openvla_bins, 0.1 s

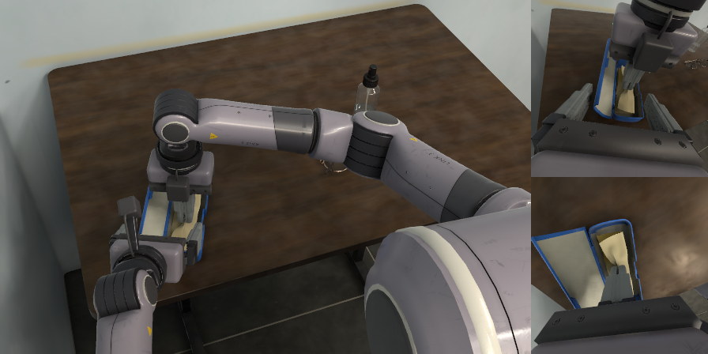R -132 58 976, -4 68 73, 100 6 -1, 2. L -156 84 915, 7 -30 95, 100 7 -5, 92. Camera 790, 3 -68 -73

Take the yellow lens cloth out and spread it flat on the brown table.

129 121 120 128 128 128 9 128 119 116 128 128 128 249
